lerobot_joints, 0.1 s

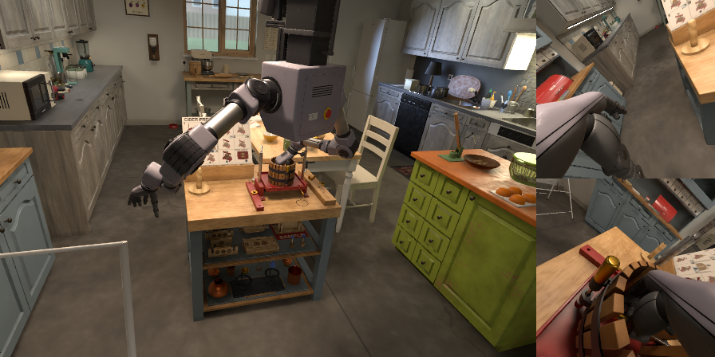R joints -16 30 106 54 -66 -56, 341 -345 866, 0 -9 -100, 53 84 -8, 9, tips 14 35 124, 22 59 125, 5 60 125, -12 42 56, -28 39 51. L joints -48 67 111 12 -24 56, 331 482 951, 0 0 -100, -100 0 0, 96, tips 15 12 123, 26 -105 124, 5 -106 125, -16 -106 122, -40 -102 103. Torso joints 604. Base. Camera -747 978 1653, 60 -67 -43, -71 -70 7
{"right_j1.pos": -16.3, "right_j2.pos": 30.2, "right_j3.pos": 106.4, "right_j4.pos": 53.6, "right_j5.pos": -66.3, "right_j6.pos": -56.5, "right_grip.pos": 10, "right_thumb_x.pos": 14.4, "right_thumb_y.pos": 35.3, "right_thumb_z.pos": 124.3, "right_index_x.pos": 21.5, "right_index_y.pos": 59.1, "right_index_z.pos": 125.3, "right_middle_x.pos": 5.0, "right_middle_y.pos": 60.2, "right_middle_z.pos": 125.1, "right_ring_x.pos": -11.7, "right_ring_y.pos": 42.1, "right_ring_z.pos": 55.9, "right_little_x.pos": -27.6, "right_little_y.pos": 39.3, "right_little_z.pos": 50.9, "left_j1.pos": -48.0, "left_j2.pos": 67.2, "left_j3.pos": 111.3, "left_j4.pos": 11.6, "left_j5.pos": -23.6, "left_j6.pos": 56.4, "left_grip.pos": 100, "left_thumb_x.pos": 15.0, "left_thumb_y.pos": 12.0, "left_thumb_z.pos": 123.1, "left_index_x.pos": 25.9, "left_index_y.pos": -105.4, "left_index_z.pos": 124.4, "left_middle_x.pos": 5.0, "left_middle_y.pos": -106.2, "left_middle_z.pos": 125.3, "left_ring_x.pos": -16.1, "left_ring_y.pos": -106.3, "left_ring_z.pos": 121.7, "left_little_x.pos": -39.7, "left_little_y.pos": -102.0, "left_little_z.pos": 103.2, "t1.pos": 604.0, "forward.pos": 0.0, "left.pos": 0.0, "turn_left.pos": 0.0}

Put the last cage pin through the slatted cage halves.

{"right_j1.pos": -15.4, "right_j2.pos": 31.1, "right_j3.pos": 106.4, "right_j4.pos": 55.7, "right_j5.pos": -68.6, "right_j6.pos": -55.0, "right_grip.pos": 0, "right_thumb_x.pos": 17.6, "right_thumb_y.pos": 58.1, "right_thumb_z.pos": 114.8, "right_index_x.pos": 20.5, "right_index_y.pos": 46.6, "right_index_z.pos": 120.5, "right_middle_x.pos": 5.0, "right_middle_y.pos": 49.4, "right_middle_z.pos": 120.2, "right_ring_x.pos": -11.5, "right_ring_y.pos": 41.3, "right_ring_z.pos": 56.4, "right_little_x.pos": -27.3, "right_little_y.pos": 39.4, "right_little_z.pos": 50.8, "left_j1.pos": -47.8, "left_j2.pos": 67.0, "left_j3.pos": 111.3, "left_j4.pos": 11.9, "left_j5.pos": -23.8, "left_j6.pos": 56.0, "left_grip.pos": 100, "left_thumb_x.pos": 15.0, "left_thumb_y.pos": 11.9, "left_thumb_z.pos": 123.1, "left_index_x.pos": 25.9, "left_index_y.pos": -105.4, "left_index_z.pos": 124.4, "left_middle_x.pos": 5.0, "left_middle_y.pos": -106.2, "left_middle_z.pos": 125.3, "left_ring_x.pos": -16.1, "left_ring_y.pos": -106.3, "left_ring_z.pos": 121.7, "left_little_x.pos": -39.7, "left_little_y.pos": -102.0, "left_little_z.pos": 103.2, "t1.pos": 604.1, "forward.pos": 0.0, "left.pos": 0.1, "turn_left.pos": 0.0}
